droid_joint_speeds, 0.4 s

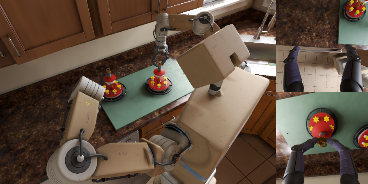R joints 123 17 -118 70 -85 34 73, 465 -247 210, 0 0 -100, 44 90 0, 19, tips 0 -18 145, 0 18 146. L joints 156 56 -125 120 -73 18 -129, 407 351 294, 46 -8 -88, -17 -98 0, 126, tips 0 75 146, 0 -74 147. Torso joints 562. Base. Camera -127 521 917, 52 -49 -70, -72 -70 -4

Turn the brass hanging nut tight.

[0.00, 0.00, 0.00, 0.01, 0.00, -0.01, 2.01, 0.97, 0.000, 0.000, 0.000, 0.000, 0.000, 0.000, 0.00, 0.00, 0.00, 0.00, 0.00, 0.00, 0.00, 0.00, 0.000, 0.000, 0.000, 0.000, 0.000, 0.000, 0.000, 0.000, 0.000, 0.000]
